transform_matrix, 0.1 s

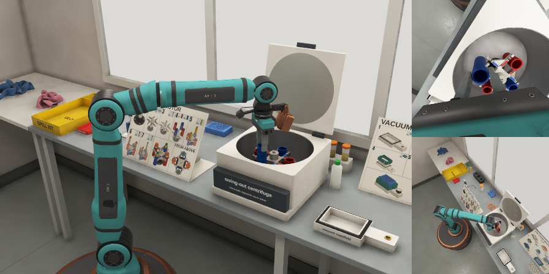R 544 -351 1042, 0 1 -100, 47 88 1, 37. Base. Camera -558 -1258 1773, 60 67 -44, 73 -68 -3
matrix: -0.880 0.474 0.002 0.544 0.474 0.880 0.007 -0.351 0.002 0.008 -1.000 1.042; gripper: 0.037
base: 0.000 0.000 0.000

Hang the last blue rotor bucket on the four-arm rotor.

matrix: -0.877 0.481 0.003 0.555 0.481 0.877 0.007 -0.350 0.001 0.007 -1.000 1.009; gripper: 0.027
